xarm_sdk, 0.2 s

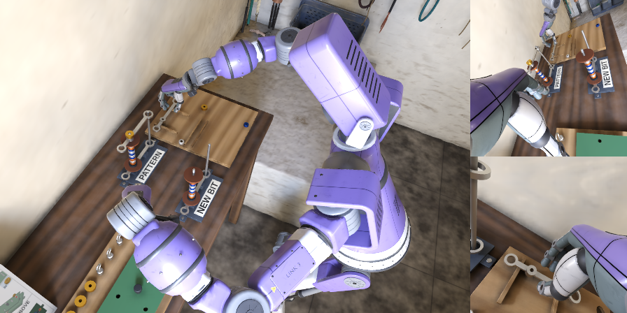R 650 -191 91, 0 8 -100, 100 -3 0, 23, tips 15 28 124, 24 66 126, 6 66 125, -10 40 67. L 479 326 266, 0 0 -100, -47 88 0, 96, tips 15 12 123, 21 -106 124, 4 -106 125, -13 -107 122. Base. Camera 214 745 1156, 11 -61 -78, -93 -34 13
right.set_servo_cartesian([649.7, -191.4, 91.3, -179.8, -4.7, 88.1])
right.set_gripper_position(207)
right.move_thumb(14.7, 27.7, 124.1)
right.move_index(23.8, 66.2, 125.6)
right.move_middle(6.0, 66.1, 124.9)
right.move_ring(-9.8, 40.3, 66.6)
left.set_servo_cartesian([478.6, 325.9, 266.5, 179.9, 0.1, -151.8])
left.set_gripper_position(850)
left.move_thumb(15.1, 12.0, 123.1)
left.move_index(21.1, -105.7, 124.2)
left.move_middle(4.0, -106.2, 125.3)
left.move_ring(-12.5, -106.9, 121.5)
base.move(0.0, 0.0, 0.0)

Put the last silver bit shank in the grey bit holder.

right.set_servo_cartesian([667.8, -215.9, 66.3, -180.1, -2.8, 88.1])
right.set_gripper_position(209)
right.move_thumb(14.4, 27.5, 124.1)
right.move_index(23.8, 65.8, 124.8)
right.move_middle(5.9, 66.2, 124.9)
right.move_ring(-9.8, 40.3, 65.6)
left.set_servo_cartesian([478.4, 325.8, 266.7, 179.9, 0.1, -151.8])
base.move(0.0, 0.1, 0.0)
